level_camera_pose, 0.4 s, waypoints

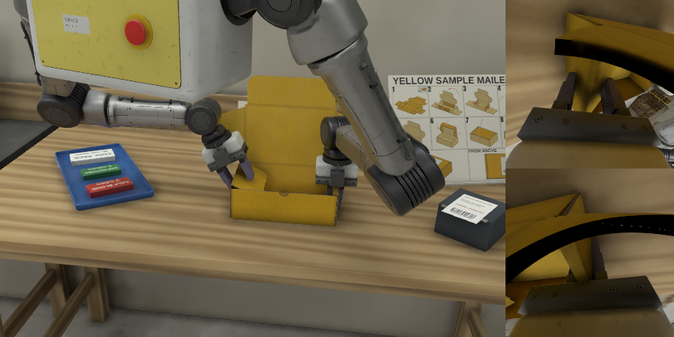R 207 579 1125, 0 100 0, 99 0 -11, 9. L -19 537 1149, 49 87 -6, 87 -49 -10, 43. Base. Camera 608, 1 41 91, 100 -2 0
R552645531500600500599500489009 L495634537549587494587451490043 B500500500

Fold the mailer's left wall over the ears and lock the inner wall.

R552646531501600499599499489006 L497641537506600499599494489033
